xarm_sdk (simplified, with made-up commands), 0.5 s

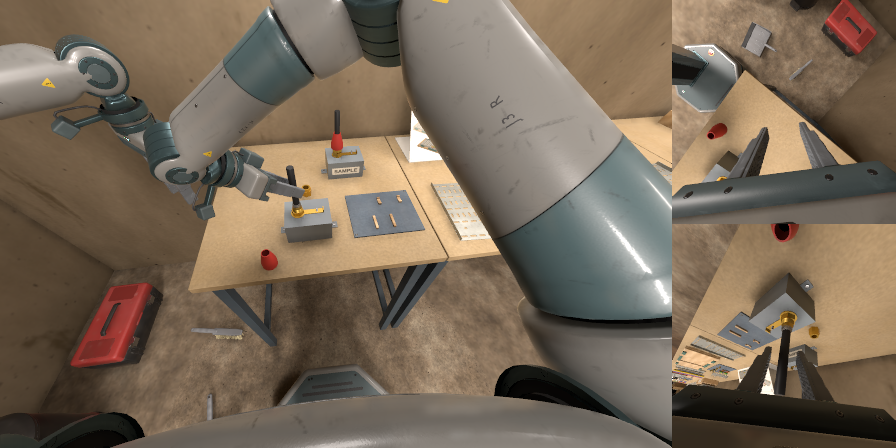R 565 66 170, 48 -52 -70, 74 67 0, 46. L 569 328 171, 0 0 -100, 63 77 0, 56. Camera 132 -4 544, 63 -6 -77, -9 -100 0
right.set_servo_cartesian([564.6, 66.3, 169.7, -179.8, 45.2, 132.6])
right.set_gripper_position(304)
left.set_servo_cartesian([569.4, 328.0, 171.3, 179.9, 0.0, 140.7])
left.set_gripper_position(375)

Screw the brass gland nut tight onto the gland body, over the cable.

right.set_servo_cartesian([574.1, 55.3, 211.4, -179.8, 45.2, 132.6])
left.set_servo_cartesian([569.3, 328.0, 171.6, 179.9, 0.0, 140.7])
